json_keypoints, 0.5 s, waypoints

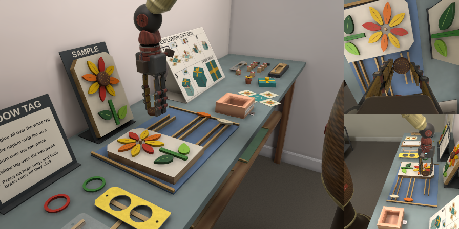R 668 263 106, 0 -1 -100, 100 -1 0, 48. Camera 68 814 465, 62 -66 -43, -74 -68 -3
{"arm": {"points": [668.8, 264.3, 226.4, 634.6, 263.7, 106.5, 702.4, 262.9, 106.3]}}

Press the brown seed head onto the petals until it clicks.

{"arm": {"points": [626.6, 369.7, 202.0, 596.5, 372.2, 82.1, 655.6, 365.6, 81.9]}}
